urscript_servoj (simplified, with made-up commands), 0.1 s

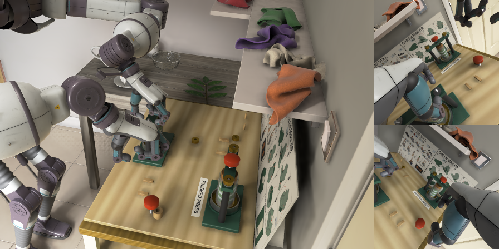R joints 104 70 -77 119 69 -60 32, 687 -276 231, 2 1 -100, 93 37 2, 29, tips 24 24 134, 25 92 135, 8 54 93. L joints 106 34 -87 125 43 -88 83, 629 -34 181, 3 -1 -100, -99 14 -3, 23, tips 24 -28 133, 25 -89 135, 9 -54 92. Torso joints 453. Base. Camera 936 -907 841, -16 80 -58, 97 24 6
right: servoj([1.8198, 1.2170, -1.3456, 2.0754, 1.1975, -1.0450, 0.5516])
right: rq_move(194)
right: set_thumb([0.024, 0.024, 0.134])
right: set_index([0.025, 0.092, 0.135])
right: set_middle([0.008, 0.054, 0.093])
left: servoj([1.8441, 0.5854, -1.5175, 2.1789, 0.7486, -1.5299, 1.4455])
left: rq_move(206)
left: set_thumb([0.024, -0.028, 0.133])
left: set_index([0.025, -0.089, 0.135])
left: set_middle([0.009, -0.054, 0.092])
set_torso([0.453])
set_base([0.000, 0.000, 0.0000])

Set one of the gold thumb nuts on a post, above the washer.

left: servoj([1.8595, 0.5895, -1.4978, 2.1798, 0.7768, -1.5335, 1.4258])
left: set_index([0.025, -0.088, 0.135])
left: set_middle([0.009, -0.055, 0.093])
set_base([0.000, 0.000, 0.0001])
